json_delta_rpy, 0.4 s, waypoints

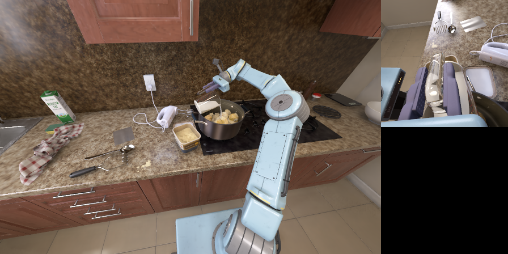R 608 6 1233, -18 92 -34, 98 19 0, 22. Base. Head -9 41. Camera 23 172 1505, 74 -11 -66, -15 -99 0

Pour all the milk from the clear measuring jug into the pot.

{"arm": {"position": {"x": 3.1, "y": -15.2, "z": -1.7}, "rotation": {"roll": 7.9, "pitch": 1.6, "yaw": 0.5}, "grip": 0.00}, "base": {"forward": 0.0, "left": 0.3, "turn_left": 0.0}, "head": {"pan": -0.1, "tilt": 0.1}}
